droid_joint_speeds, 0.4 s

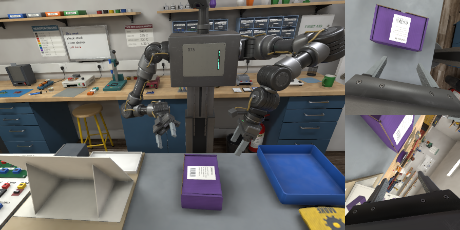R joints 2 32 -56 136 52 -42 -137, 465 -175 174, 94 22 -25, 2 72 70, 80. L joints 103 26 -116 103 -48 12 76, 528 107 195, 1 -35 -94, -100 4 -2, 80. Torso joints 890. Base. Camera 1164 -74 673, -88 -9 -47, -7 100 -5

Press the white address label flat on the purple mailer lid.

[0.00, 0.01, 0.00, 0.00, 0.00, 0.00, 0.01, 0.27, 0.06, 0.19, -0.02, 0.10, -0.04, 0.04, -0.09, 0.27, 0.001, 0.000, 0.000, 0.000]
